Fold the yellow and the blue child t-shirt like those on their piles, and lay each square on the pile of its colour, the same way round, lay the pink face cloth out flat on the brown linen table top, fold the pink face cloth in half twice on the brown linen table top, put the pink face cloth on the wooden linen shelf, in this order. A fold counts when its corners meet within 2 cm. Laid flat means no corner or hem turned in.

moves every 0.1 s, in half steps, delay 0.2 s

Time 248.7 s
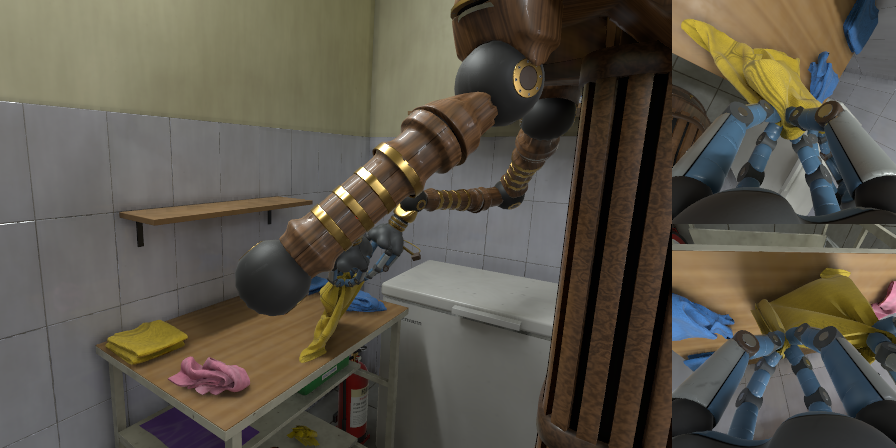C511 R526598557450586504415452477002t500491679i515500679m500512679r485500679e655535599 L509593528495580560428455553005t500512676i514499677m501488680r486498677e482551387

Le553548499
Le554546501
Le555544502
Le558544505
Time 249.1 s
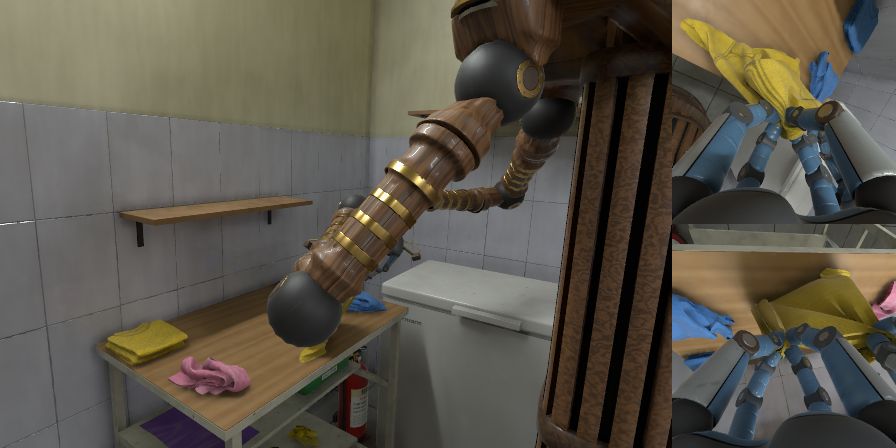C511 R526598557450586504415452477002t500491679i515500679m500512679r485500679e655535599 L509593528495580560428455553005t500512676i514499677m501488680r486498677e493562386

Le557542508
L500498497e559538510
Le560536511
Le560536514
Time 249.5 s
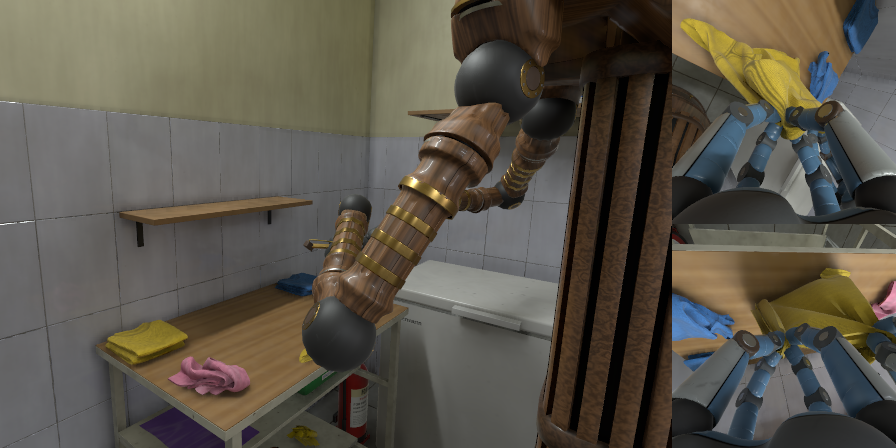C511 R526598557450586504415452477002t500491679i515500679m500512679r485500679e655535599 L509593528495579560429455553005t500512676i514499677m501488680r486498677e506571387

Le559534517
Le560530518
Le559528520
Le555524521
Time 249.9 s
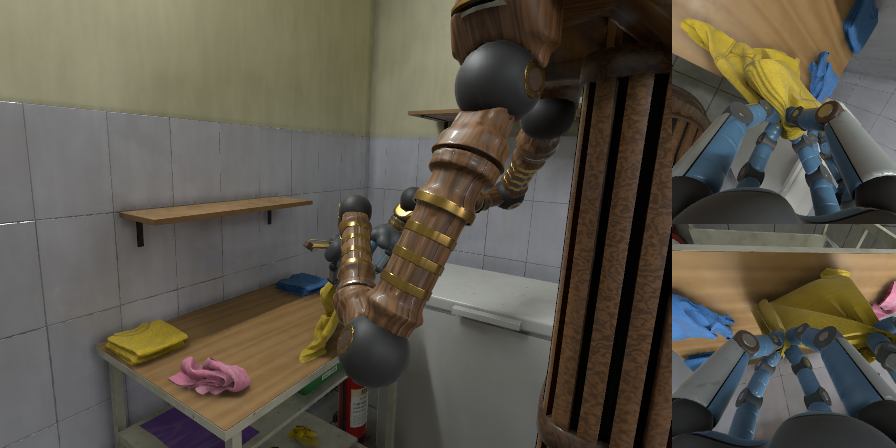C511 R526598557450586504415452477002t500491679i515500679m500512679r485500679e655535599 L509593528495579561428455553005t500512676i514499677m501488680r486498677e520578390

hold
hold
hold
hold
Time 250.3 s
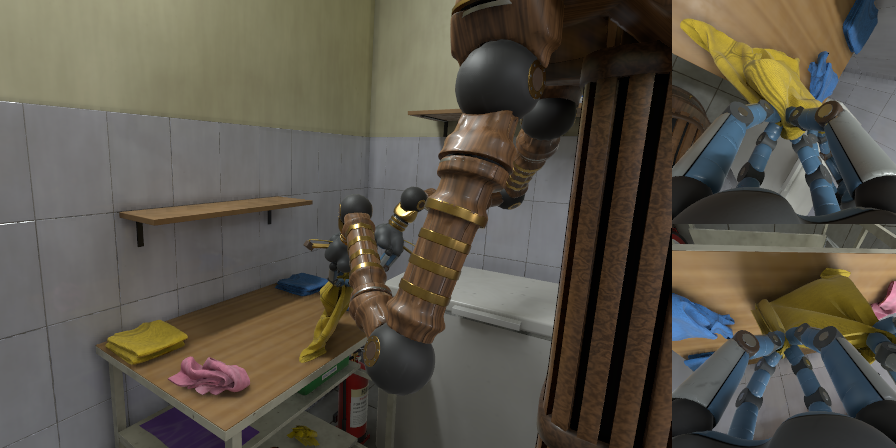C511 R526598557450586504415452477002t500491679i515500679m500512679r485500679e655535599 L509593528495580560429455553005t500512676i514499677m501488680r486498677e526581392

Re506520485
Re515544468 Le507502505
Re515554458
Re512554454
Re511554453
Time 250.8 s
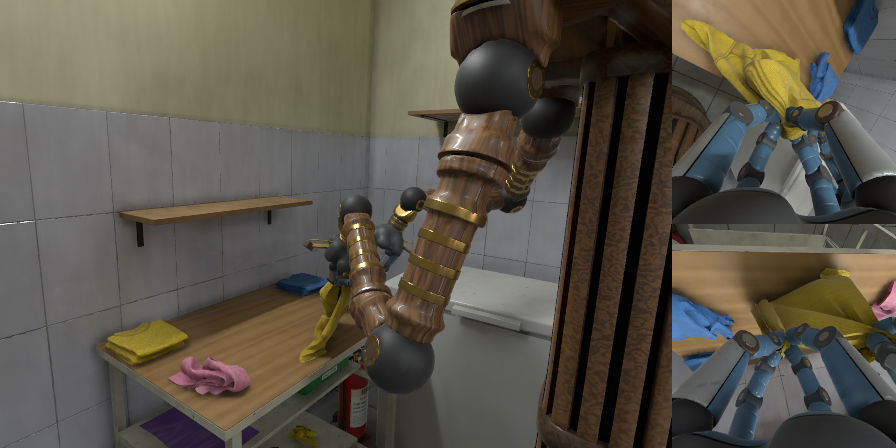C511 R526598557450586504415452477002t500491679i515500679m500512679r485500679e658542593 L509593528495580560428455553005t500512676i514499677m501488680r486498677e527581392

R500500497e509554450
Re506552449
Re505550448
Re501550446
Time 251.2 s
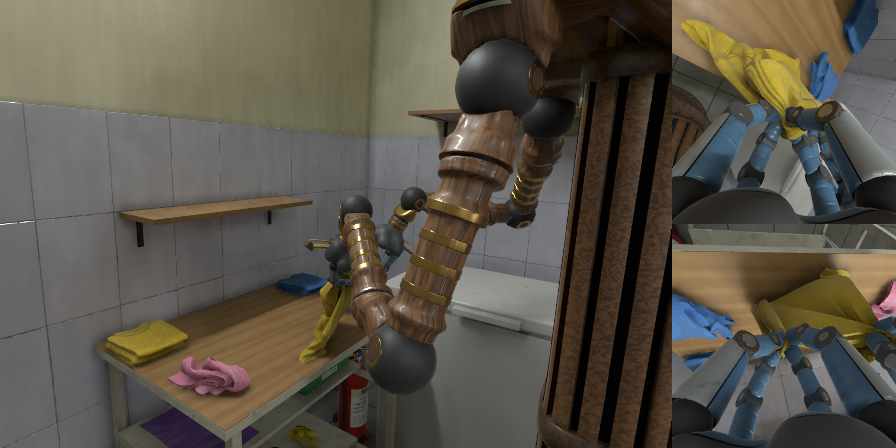C511 R526598557450586504415452477002t500491679i515500679m500512679r485500679e661554582 L509593528495580560428455553005t500512676i514499677m501488680r486498677e527581392

Re499548444
Re497546444
Re495544443
Re491542441
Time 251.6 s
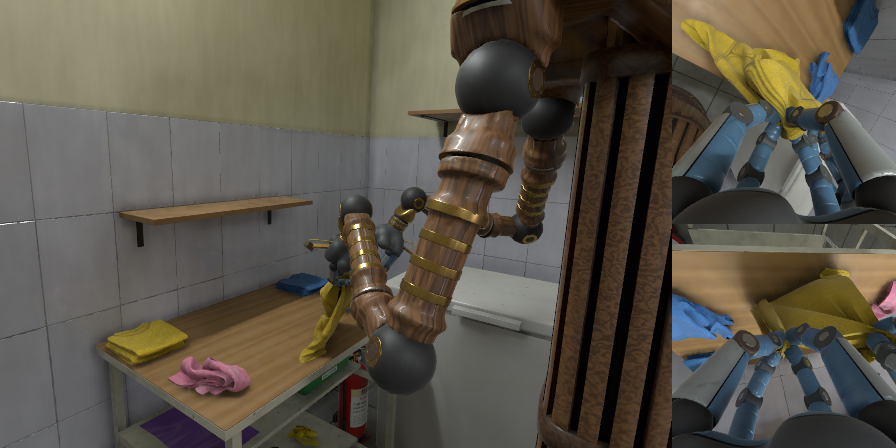C511 R526598557450586504416452477002t500491679i515500679m500512679r485500679e661564570 L509593528495580560428455553005t500512676i514499677m501488680r486498677e527581392

Re490540442
Re488538440
Re486534440
Re485530446
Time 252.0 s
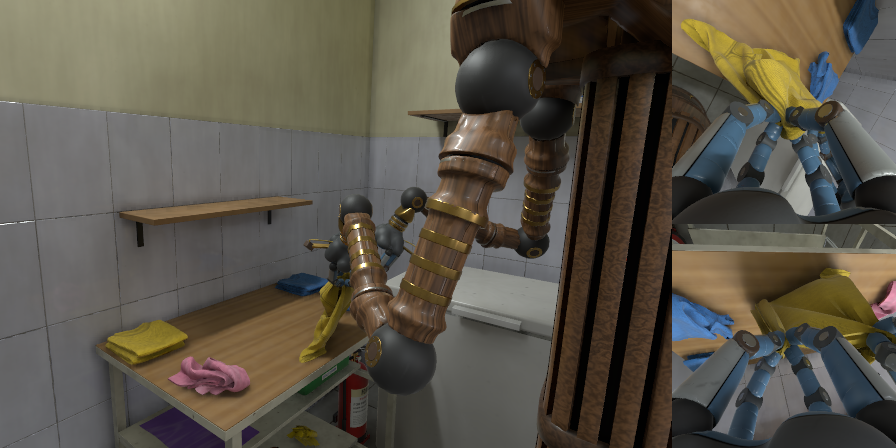C511 R526598557449586504416451477002t500491679i515500679m500512679r485500679e660573557 L509593528495580560428455553005t500512676i514499677m501488680r486498677e527581392

Re488520466
hold
hold
hold
